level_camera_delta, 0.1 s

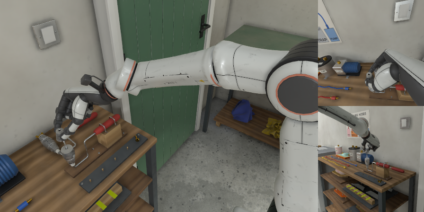R -309 505 521, -51 74 -44, -66 -1 75, 10, tips 21 45 176, 22 88 178, 9 64 89, -14 60 79, -31 60 72. Camera 696, -1 62 78, 100 2 0

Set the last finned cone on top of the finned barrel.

R500510500500500500490t500508498i500492498m500500500r500500500l500500500
